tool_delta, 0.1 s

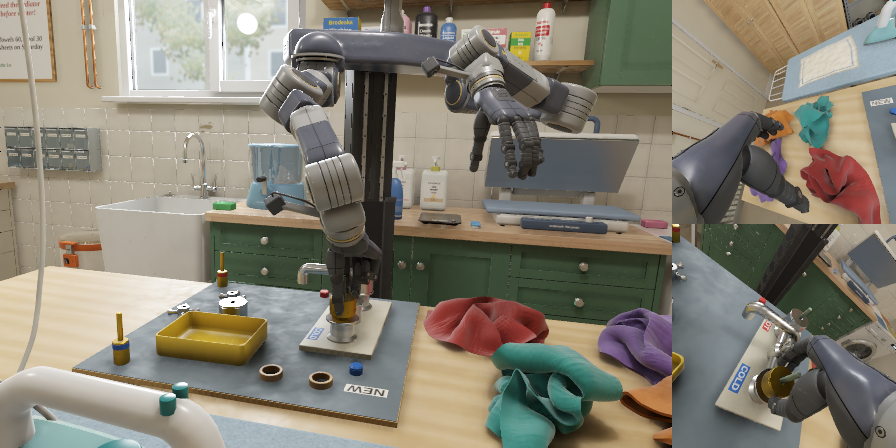R 21 265 733, 0 100 0, 31 0 95, 43, tips 14 17 124, 24 76 125, 6 75 125, -10 42 56, -22 41 51. L 268 42 783, 0 100 0, -28 0 96, 96, tips 15 12 123, 21 -106 124, 4 -106 125, -13 -107 122, -28 -104 102. Base. Camera 352, 0 18 98, 100 -3 0

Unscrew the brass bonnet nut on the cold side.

R502499500500500553505t500498500i500504500m500504500r500500500l501500500 L501500500500500500500 B500500500
